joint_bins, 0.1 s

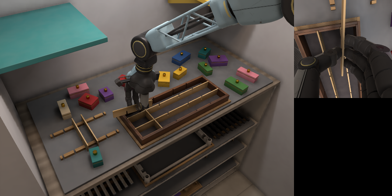R joints -11 32 -8 95 8 45 28, 789 79 119, 14 4 -99, 87 -49 10, 0, tips 0 -12 175, 30 9 178, 0 10 177, -30 10 178. Torso joints 460. Camera 316 611 793, 46 -58 -67, -78 -63 0

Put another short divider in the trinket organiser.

138 127 135 129 127 129 102 0 128 128 128 128 128 128 128 128 128 128 128 128 128
